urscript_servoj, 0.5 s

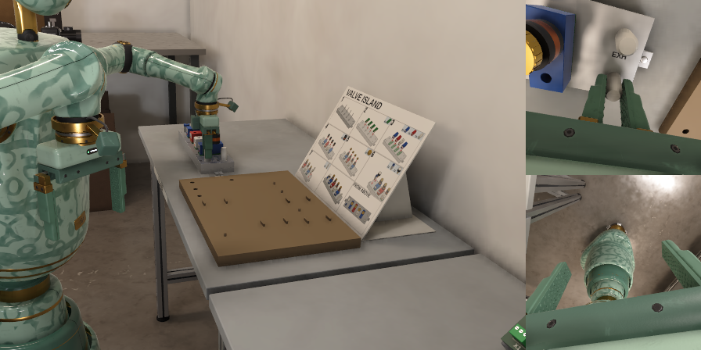R joints 148 85 -117 138 -116 126 -141, 311 -340 182, 0 0 -100, -50 -86 0, 110. L joints 105 93 -107 118 114 -97 77, 362 457 33, 0 0 -100, 37 -93 0, 18. Torso joints 291. Base. Camera 607 -1057 520, -5 94 -34, 100 6 3
servoj([2.5754, 1.4894, -2.0446, 2.4109, -2.0298, 2.2012, -2.4535]) # right
rq_move(0) # right
servoj([1.8391, 1.6162, -1.8613, 2.0584, 1.9914, -1.6888, 1.3422]) # left
rq_move(214) # left
set_torso([0.291])
set_base([0.000, 0.000, 0.0000])

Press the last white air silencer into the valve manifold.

servoj([2.5740, 1.4892, -2.0454, 2.4109, -2.0299, 2.1996, -2.4525]) # right
servoj([1.8413, 1.6167, -1.8564, 2.0603, 1.9989, -1.6977, 1.3469]) # left
rq_move(186) # left
